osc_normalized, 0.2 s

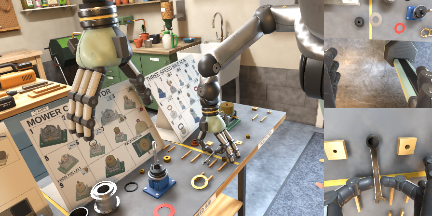R 467 -30 7, -14 12 -98, -99 -10 12, 8, tips 0 -15 130, 23 80 145, 0 11 131, -23 77 145. L 386 399 360, -1 0 -100, 0 -100 0, 126, tips 0 76 145, 23 -74 147, 0 -74 147, -23 -74 147. Base. Camera 23 641 535, 66 -65 -39, -73 -68 -11

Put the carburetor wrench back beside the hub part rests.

[0.000, 0.000, 0.000, 0.000, 0.000, 0.000, 0.68, 0.000, -0.021, 0.000, 0.000, 0.067, -0.041, 0.000, 0.036, 0.000, 0.000, 0.067, -0.035, 0.000, 0.000, 0.000, 0.000, 0.000, 0.000, -1.00, 0.000, 0.000, 0.000, 0.000, 0.000, 0.000, 0.000, 0.000, 0.000, 0.000, 0.000, 0.000, 0.000, 0.000, 0.000]
